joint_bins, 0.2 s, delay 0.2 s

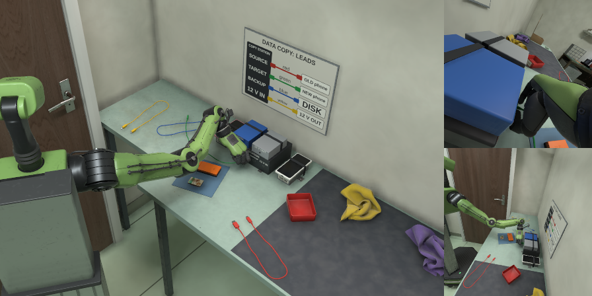R joints 36 51 48 -107 114, 375 -689 22, 3 -14 -99, -87 -48 4, 8, tips 18 30 107, 18 63 108, 6 43 74, -10 40 66. Torso joints 615. Base. Camera -998 -266 1305, 74 -19 -65, -24 -97 1

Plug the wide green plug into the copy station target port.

128 128 128 128 128 15 128 128 128 128 128 128 128 128 128 128 128 128 128 128 128 128
